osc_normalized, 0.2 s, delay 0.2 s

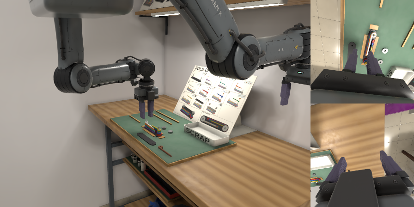R 637 -194 224, 0 0 -100, 0 -100 0, 94. L 343 300 98, 0 1 -100, 100 0 0, 28. Base. Camera -161 -628 452, 49 83 -28, 86 -51 0

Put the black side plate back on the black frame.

[0.000, 0.000, 0.000, 0.000, 0.000, 0.000, -1.00, -0.060, -0.106, -0.133, 0.000, 0.000, 0.000, 0.12, 0.000, 0.000, 0.000]
